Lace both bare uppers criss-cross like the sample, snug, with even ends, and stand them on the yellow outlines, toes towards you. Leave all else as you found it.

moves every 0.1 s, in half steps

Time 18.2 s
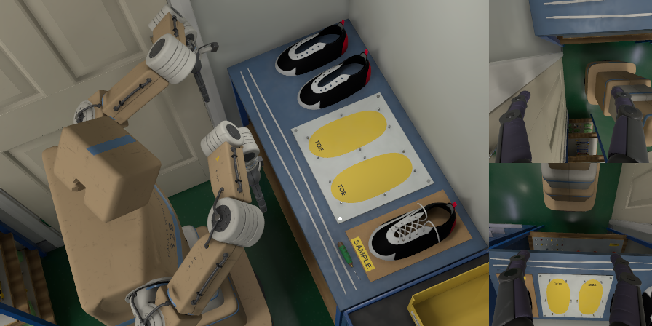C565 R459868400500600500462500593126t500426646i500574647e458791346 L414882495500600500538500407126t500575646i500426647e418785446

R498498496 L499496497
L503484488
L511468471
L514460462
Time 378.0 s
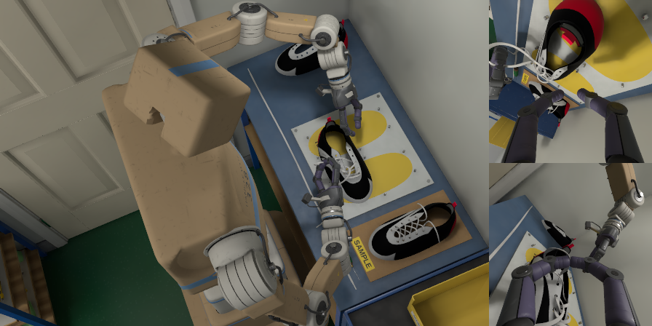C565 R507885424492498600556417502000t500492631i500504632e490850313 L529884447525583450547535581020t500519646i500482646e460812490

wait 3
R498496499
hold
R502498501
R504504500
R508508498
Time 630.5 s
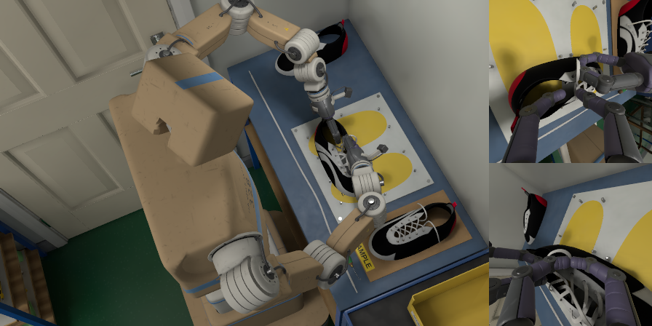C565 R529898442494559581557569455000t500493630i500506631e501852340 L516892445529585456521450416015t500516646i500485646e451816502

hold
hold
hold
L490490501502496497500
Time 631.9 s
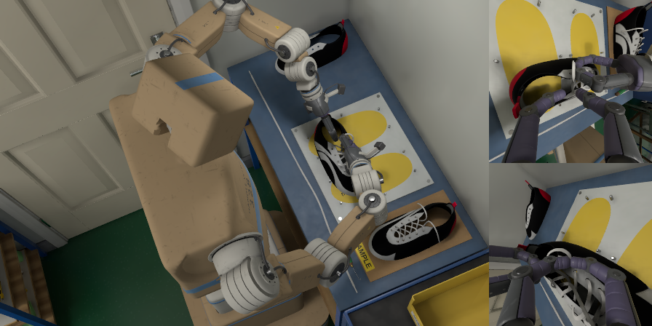C565 R527897442490559580561567458000t500493630i500506631e502851341 L514889446535584458523449417015t500516646i500485646e446816505

R499498502
R497500505502500501500
R497500505
R499498502
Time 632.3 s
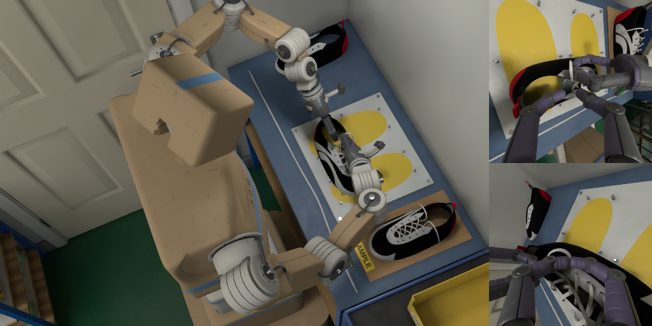C565 R527898444490558581561568459000t500493630i500506631e502850342 L514889446535584458523449417015t500516646i500485646e446816505

hold
hold
hold
R497496498501500505500 L505506496509508501500t500498499i500503499
R497494498501502510500 L510516495516514500500t500494498i500508497
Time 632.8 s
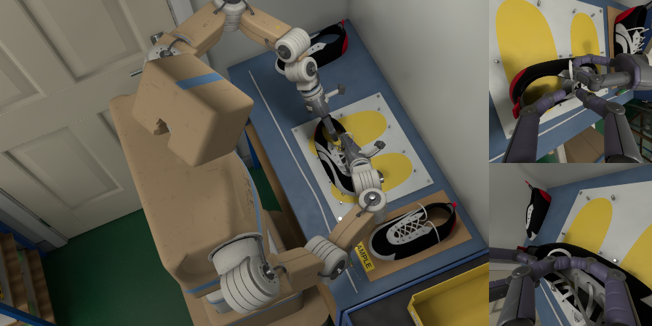C565 R527898444489558581560569459000t500493630i500506631e503850342 L514889446534585459522451416014t500516646i500485646e447816504

L515518488517510492500t500498499i500502499
R499496497501500503500 L510514483515502483500t500496499i500506498
L505506480510492476500t500503501i500496502
L503500480505486473500
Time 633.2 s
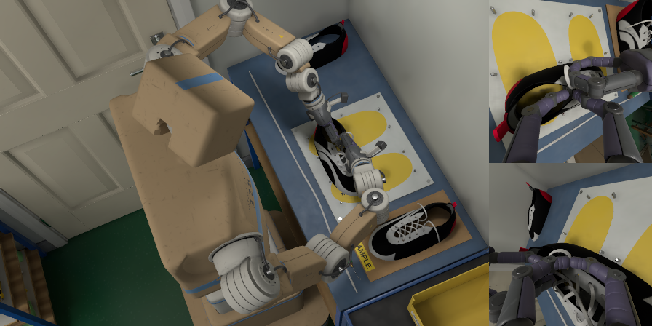C565 R527897444488557581557571459000t500493630i500506631e503849343 L517893443542585467515458411005t500512645i500490645e448819502

L498496487502488482500
L499496495500494493500t500501501
hold
hold
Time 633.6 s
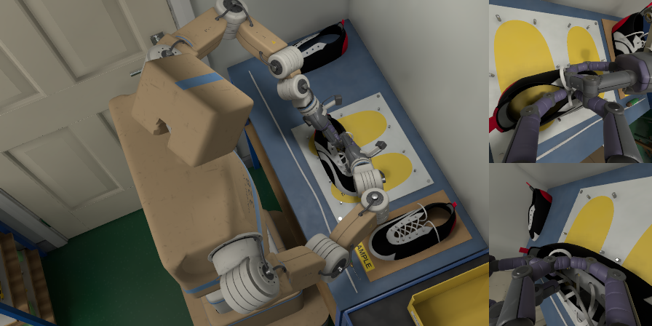C565 R527897444488557581557571459000t500493630i500506631e503849343 L518893442550581470516457411013t500515646i500486646e445822503

hold
hold
L494498506505496510500
L490500513509494520500
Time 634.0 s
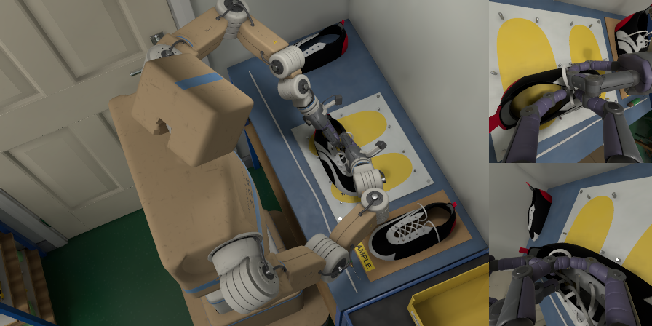C565 R527897444488557581557571459000t500493630i500506631e503849343 L517893443547584472520459411013t500515646i500486646e446821502

L491502518510494522500
L493506515508500521500
L498512511502506515500
L504518505496510507500
